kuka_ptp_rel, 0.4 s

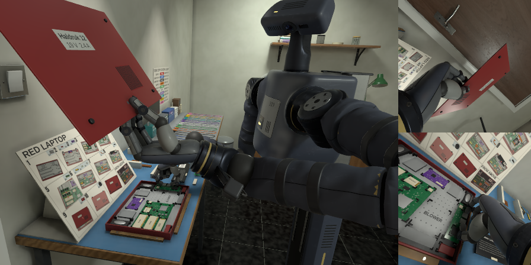R joints -1 16 -22 126 -6 -89 41, 437 -171 22, 1 6 -100, 97 -25 -1, 17, tips 16 24 107, 17 67 108, 6 45 63, -10 43 56, -22 41 51. L joints 47 90 -67 139 -55 -55 -60, 482 321 443, 49 -14 86, -86 3 50, 0, tips 14 -41 124, 22 -54 125, 2 -50 125, -12 -48 119, -28 -53 108. Torso joints 708. Base. Camera 416 723 522, -11 -95 -29, -99 10 4

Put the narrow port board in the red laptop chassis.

R: PTP_REL {A1 -0.92, A2 0.13, A3 1.67, A4 -0.11, A5 2.69, A6 1.69, A7 0.20}
R: GRIP(1.6)
L: SET_middle({middle_x -0.6, middle_y -1.2, middle_z 1.6})
L: SET_ring({ring_x 0.3, ring_y 0.7, ring_z -1.1})
